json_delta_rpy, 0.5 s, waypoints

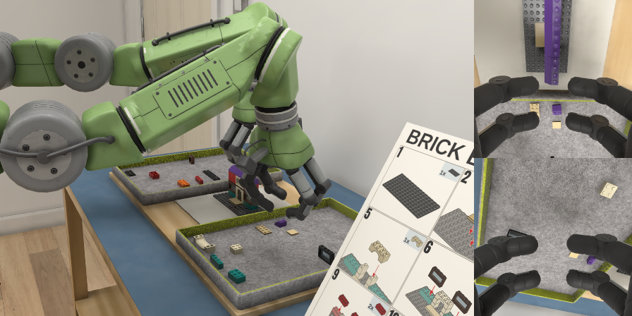R 524 -230 101, 22 11 -97, -43 90 0, 23, tips 18 -20 130, 18 20 130, -18 20 130, -18 -20 130. L 570 -48 105, 0 1 -100, 100 2 0, 23, tips 19 20 131, 18 -20 130, -18 -20 130, -18 20 130. Base. Camera 113 -865 425, 43 85 -31, 89 -45 1

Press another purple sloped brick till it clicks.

{"right": {"position": {"x": -0.1, "y": 0.0, "z": 0.0}, "thumb": {"thumb_x": 0.0, "thumb_y": 0.3, "thumb_z": 0.7}, "index": {"index_x": 0.0, "index_y": 0.3, "index_z": 0.1}, "middle": {"middle_x": 0.0, "middle_y": -0.5, "middle_z": 0.1}, "ring": {"ring_x": 0.0, "ring_y": 0.6, "ring_z": 0.0}}, "left": {"position": {"x": 4.7, "y": 12.4, "z": -3.3}, "rotation": {"roll": 0.1, "pitch": 0.1, "yaw": 16.0}, "grip": 0.11, "thumb": {"thumb_x": 0.0, "thumb_y": -5.0, "thumb_z": 0.0}, "index": {"index_x": 0.0, "index_y": 4.8, "index_z": 0.0}, "middle": {"middle_x": 0.0, "middle_y": 5.0, "middle_z": 0.0}, "ring": {"ring_x": 0.0, "ring_y": -4.0, "ring_z": 0.0}}, "base": {"forward": 0.1, "left": -0.1, "turn_left": 0.0}}
